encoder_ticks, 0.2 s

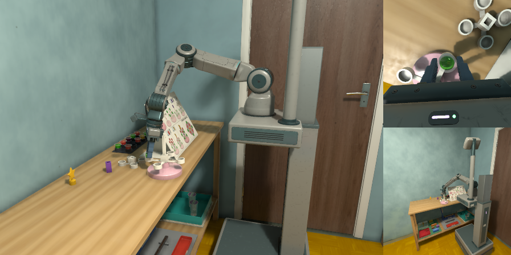R joints 3 71 60 105 -89 53 -110, 488 339 80, 17 10 -98, 49 -87 -1, 38. Torso joints 600. Base. Camera -34 1408 525, 28 -92 -27, -96 -29 0
2082,2851,2734,3239,1039,2647,798,38,600,0,0,2048

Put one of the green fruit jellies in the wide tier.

2086,2859,2740,3239,1032,2654,799,36,601,0,0,2048
